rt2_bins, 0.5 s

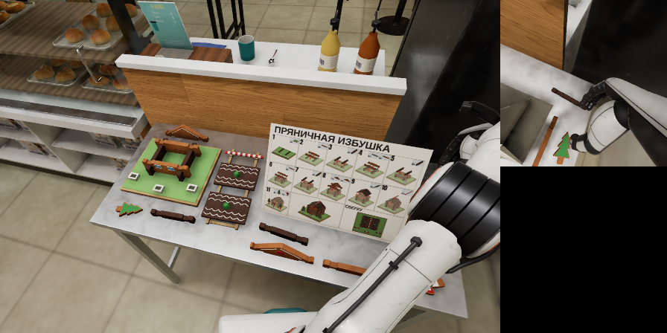R 509 -478 130, -38 31 -87, 79 -38 -48, 74, tips 21 22 176, 34 116 178, 8 118 178, -14 57 93, -30 55 85. Base. Camera 60 41 837, 60 6 -80, -2 -100 -9

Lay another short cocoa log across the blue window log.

0 139 132 119 126 97 125 185 128 138 128 128 112 128 128 112 128 128 128 128 128 128 128 128 128 128
